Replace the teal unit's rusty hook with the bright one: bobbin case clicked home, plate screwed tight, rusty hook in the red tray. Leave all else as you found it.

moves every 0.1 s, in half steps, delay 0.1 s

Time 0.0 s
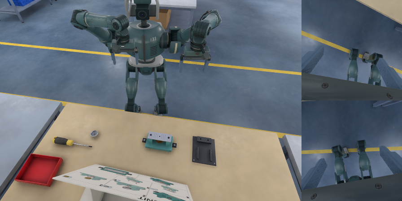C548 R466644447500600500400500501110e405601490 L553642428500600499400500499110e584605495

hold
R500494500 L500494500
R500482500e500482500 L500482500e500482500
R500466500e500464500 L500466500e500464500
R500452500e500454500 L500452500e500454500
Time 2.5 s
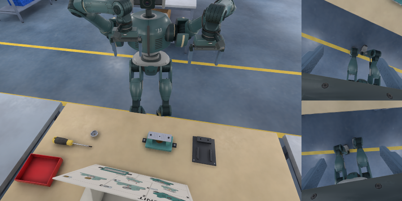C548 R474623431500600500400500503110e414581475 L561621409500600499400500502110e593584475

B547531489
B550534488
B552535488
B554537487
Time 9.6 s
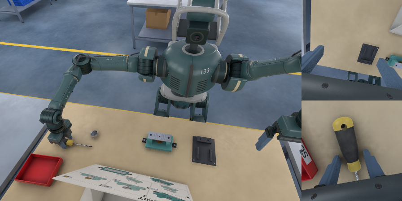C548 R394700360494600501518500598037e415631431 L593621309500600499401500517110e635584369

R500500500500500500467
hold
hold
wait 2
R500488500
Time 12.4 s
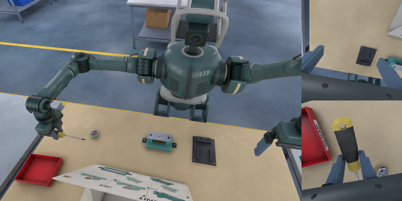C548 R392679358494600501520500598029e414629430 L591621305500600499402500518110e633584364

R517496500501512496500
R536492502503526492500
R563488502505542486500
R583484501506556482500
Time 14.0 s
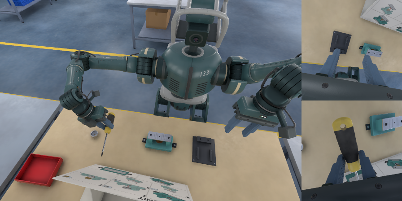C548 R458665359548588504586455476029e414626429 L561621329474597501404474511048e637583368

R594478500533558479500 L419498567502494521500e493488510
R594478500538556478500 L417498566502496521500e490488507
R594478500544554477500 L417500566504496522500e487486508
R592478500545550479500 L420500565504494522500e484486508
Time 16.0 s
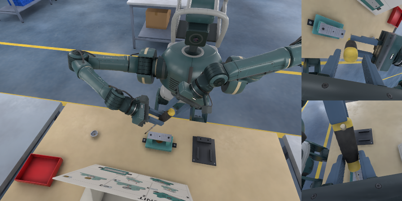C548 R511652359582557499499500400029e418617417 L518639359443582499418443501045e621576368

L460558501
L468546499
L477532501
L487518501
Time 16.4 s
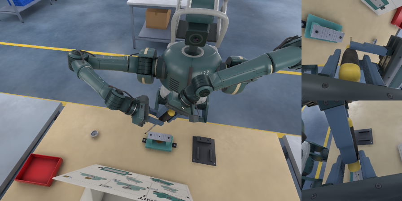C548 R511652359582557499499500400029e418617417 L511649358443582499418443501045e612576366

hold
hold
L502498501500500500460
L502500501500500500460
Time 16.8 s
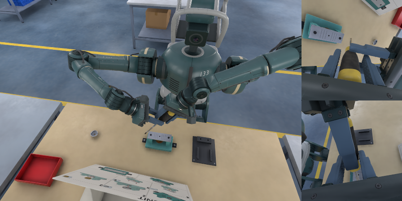C548 R511652359582557499499500400029e418617417 L510650359443582499418443501040e610576365

L500500500500500500460
hold
hold
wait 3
R503500500500500500527
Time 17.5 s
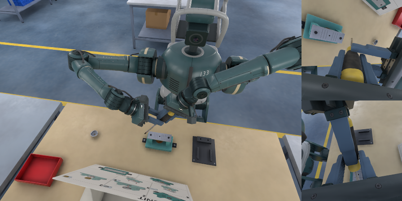C548 R511652359582557499499500400029e418617417 L510650359443582499418443501029e610576365

hold
hold
hold
hold
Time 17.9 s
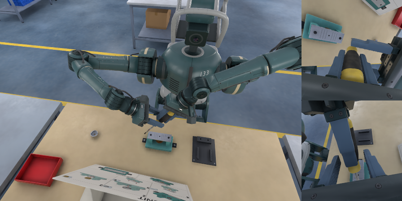C548 R512652359582557499499500400056e418617417 L510650359443582499418443501029e610576365

hold
R494496501
R483488503
R467476501
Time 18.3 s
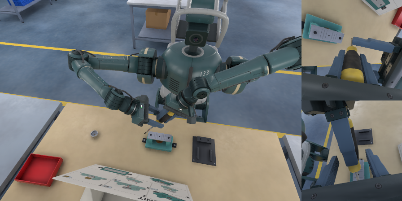C548 R510651359582557499499500400056e417618418 L510650359443582499418443501029e610576365

R447464501
R437460501
R439468505500500503500
R435490507501504508504 L500494500
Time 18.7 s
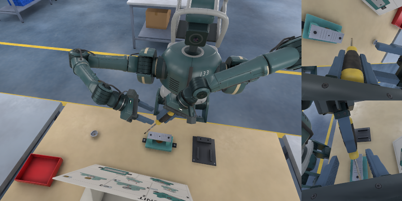C548 R498644359582558499498500400056e415620425 L510650359443582499418443501029e610576365

R425518515503506517500 L497482500500504497500
R419540520502508524500 L490474503497514488500
R416552523503510527500 L484476505490528476500
R415558525503512527500 L474484508485546462500e422508488
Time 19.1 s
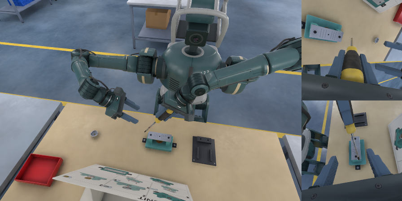C548 R481651363572569495492501400060e414627434 L508646359451587502414451511029e607577364

R415560525503512527500 L463492510480562449500e383514494
R418558524504510528500 L460498511481564444500e368520505
R421556524504510528500 L467502508482558450500e374524517
R433546521502508524500 L478504504487546463500e404520519
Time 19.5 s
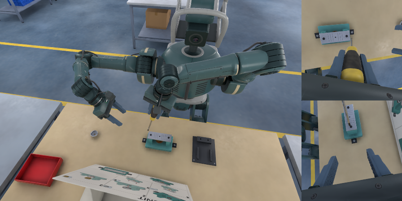C548 R465661368558581492485501401060e414634442 L501645361484599504415484550029e587579363

R455532514501504516500 L487510501492528477500
R475516507501502508500 L494510498495512489500
R489506502 L498506499
hold
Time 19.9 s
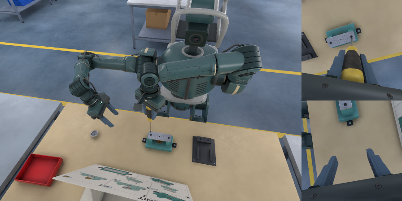C548 R456667370550586491481500402060e414638447 L499647361500600500424500565029e573583366

hold
hold
L503508500500530500500
L506516499500558500500
L504520498500570500500e506520475
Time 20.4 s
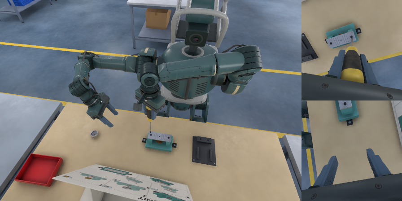C548 R456667371550586491481500402060e414638447 L499648361500600500434500575029e573585363

L501518498500564500500e503518480
L500518500500522500500e500510490
L500518500500474500500e499498504
L499512502500428500500e496484519
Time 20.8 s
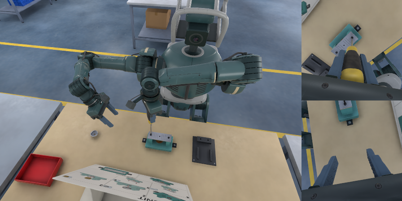C548 R456667370550586491481500402060e414638447 L499652361500600500457500591029e574587361

L499512502498398499500e492476531
L498512503500384497500e488474536
L497512500501380498500e486476539
L497512500500380500500e487476542
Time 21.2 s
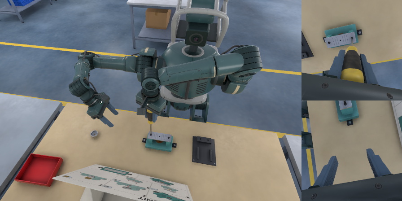C548 R457667371550586491481500402060e414638447 L499652361500600500408500540029e572581369

R500500500 L497510500500380500500e489484532
L497510500498380499500e491492516
L496508499498380499500e494500505
L497508498500378500500e496502502
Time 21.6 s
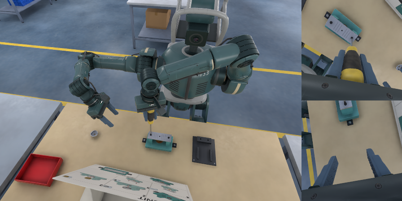C548 R457667371550586491481500402060e414638447 L499652361500600500410500456029e570579373

L497508498500378500500e497502500
L497508498498380499500e498500499
L497508498498380499500e500502497
L500508497497382500500e502502497
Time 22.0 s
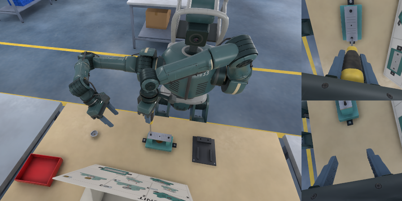C548 R457667371550586491481500402060e414638447 L498652361501600500476501403029e570579373

L500508497497380500500e501500498
L501508496499382502500e500500500
L501508496500380500500e500500500
L501508496498378499500e499500502
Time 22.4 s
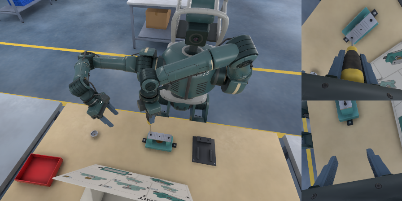C548 R457667371550586491481500402060e414638447 L499652360500600501558501419029e570579373

L500508497498380499500e499498502
L501508498498380499500e500498500
L501508498498382499500e502500501
L503508500498380499500e503500500
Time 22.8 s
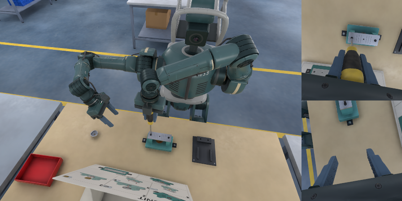C548 R457667371550586491481500402060e414638447 L499652360500600501600500492029e570579373

L503508500498380499500e500500500
L503508500498380499500e499498502
L502508501498388499500e496498505
L500508500498428499500
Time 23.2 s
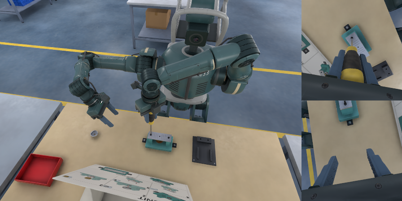C548 R457667371550586491481500402060e414638447 L499652360499600501571500570029e571578373

hold
hold
hold
L498500499500546500500
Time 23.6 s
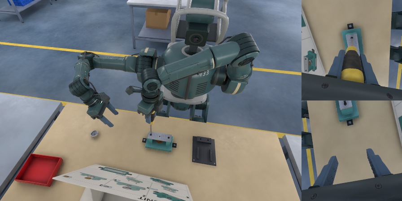C548 R457667371550586491481500402060e414638447 L499652360499600500555500584029e571578374

L498492499500592500500
L498490499500612500500
L498492499500614500500
L497498500502616501500
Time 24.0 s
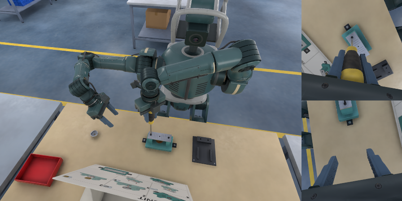C548 R457667370550586491481500402060e414638447 L499651360500600500594500534029e572583366

L498500499502614501500
L498500499502616501500
L497498500499616502500e500526476
L497500500499616502500
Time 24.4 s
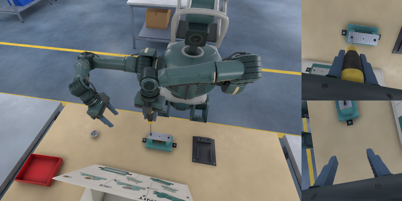C548 R457667370550586491481500402060e414638447 L499651360500600500592500462029e573588360

L499500502500616500500
L499500502502614501500
L499500502502614501500
L500500503500614500500e499524484
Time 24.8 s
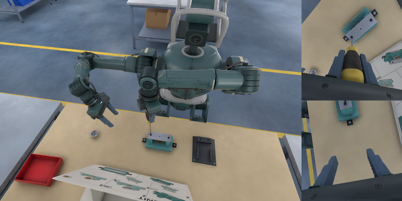C548 R456667370550586491481500402060e414638447 L498651360500600500522500403029e573596354

L500500503500616500500
L500500503500616500500
L502500501500616500500
L503500502500616500500
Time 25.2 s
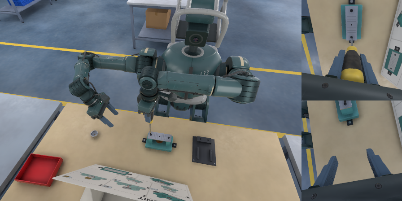C548 R457667371550586491481500402060e414639447 L498651361500600500451500413029e573600352

L503500502502616501500e498520489
L502500501502616501500
L503500500500614500500
L503500500500616500500
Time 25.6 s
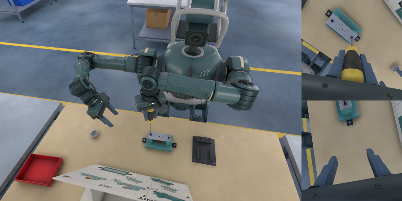C548 R457667370550586491481500402060e414638447 L499651361500600500400500490029e572606349

L503502500500616500500
L501502498500616500500e496516495
L501502498500608500500e502494501
L500500500500568500500
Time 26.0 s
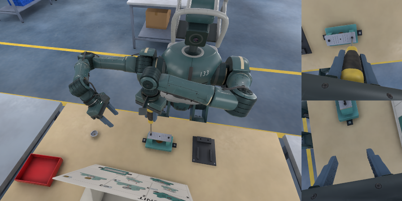C548 R457667370550586491481500402060e414638447 L499651361500600500427500568029e572609348

hold
L500500500500504500500
hold
hold
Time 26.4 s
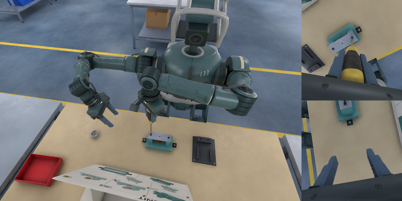C548 R456667370550586491481500402060e414638447 L499651361500600500442500582029e572609348

L500506500500480500500
L500512503500456500500
L498510503500422500500
L499506502500396500500e503476510
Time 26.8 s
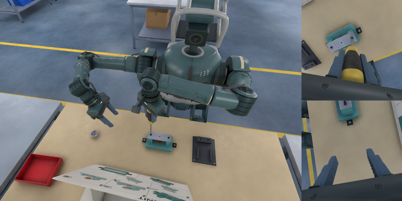C548 R457667371550586491481500402060e414638447 L499652361500600500426500567029e572608348

L497506500501380498500
L497506500500378500500
L496506502500376500500
L497506500500378500500
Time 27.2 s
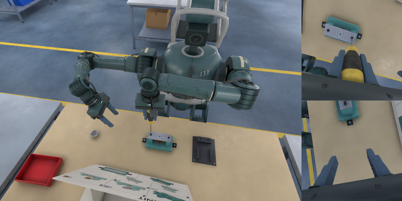C548 R457667371550586491481500402060e414638447 L499652361500600500401500487029e573602351

L496506499500378500500
L496506499500378500500e501470518
L496506499500376500500
L498506499500378500500
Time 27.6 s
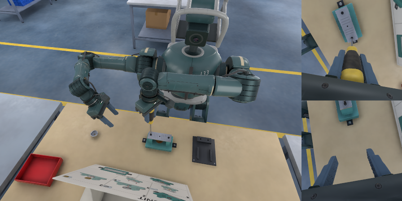C548 R457667371550586491481500402060e414638447 L499652361500600500448500415029e573596354

L498506499500378500500
L498506499498378499500e498468526
L498506499498378499500
L498506499498378499500
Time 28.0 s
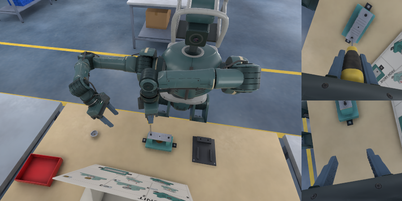C548 R457667371550586491481500402060e414638447 L498652361500600500534500406029e573590359

L501506498500376500500
L501506498500376500500e496466536
L500506500498378499500
L500506503498378499500
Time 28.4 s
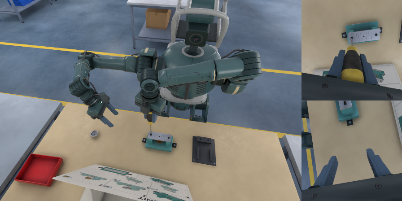C548 R457667371550586491481500402060e414638447 L499652360500600501595501468029e572583366

L502506501498378499500
L502506501500378500500
L500506503501376498500e489484532
L500504503500394497500e495496511
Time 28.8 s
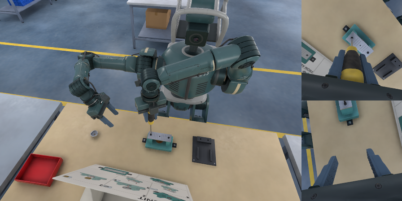C548 R457667371550586491481500402060e414638447 L499652360499600500584500554029e570578374

L499498502500474500500
L500492500502562501500
L498490499502606501500
L498494499502614501500
